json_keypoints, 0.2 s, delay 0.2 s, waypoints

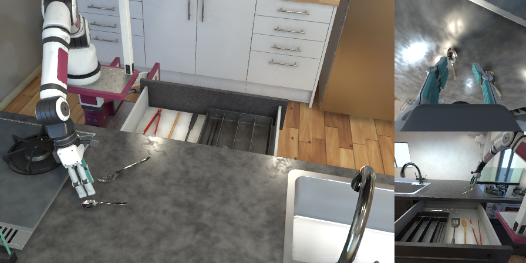R 919 305 909, 12 31 -94, -93 -30 -22, 54. Camera 1665 767 1803, -76 -14 -64, -21 98 3
{"arm": {"points": [903.8, 267.8, 1021.7, 953.0, 316.2, 916.8, 884.1, 293.6, 900.4]}}

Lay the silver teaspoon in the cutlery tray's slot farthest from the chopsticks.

{"arm": {"points": [913.8, 311.3, 993.6, 948.0, 357.2, 886.1, 909.4, 345.2, 876.7]}}
